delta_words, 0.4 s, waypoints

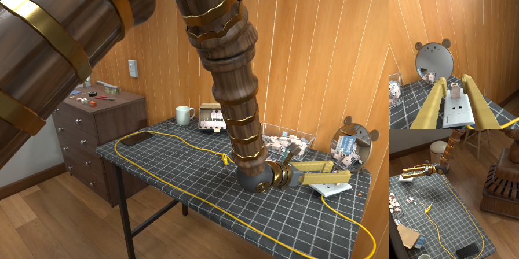R 444 438 654, 91 21 36, 36 -1 -93, 39. Camera 520, -1 40 92, 100 2 0

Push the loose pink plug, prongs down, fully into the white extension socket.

R left 7 up 42 near 3 tipnear 3 tipleft 6 open 21
